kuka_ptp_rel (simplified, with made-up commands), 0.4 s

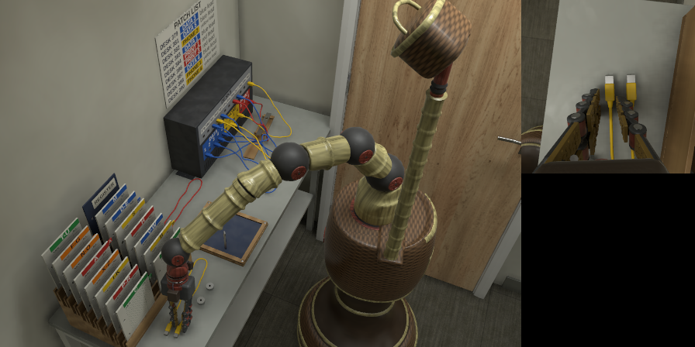R joints -39 39 32 53 17 48 -59, 592 535 824, -3 25 -97, 100 -3 -4, 24. Torso joints 159. Camera 166 1292 2308, 15 -69 -71, -98 -22 0

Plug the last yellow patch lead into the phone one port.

GRIP(0.0)
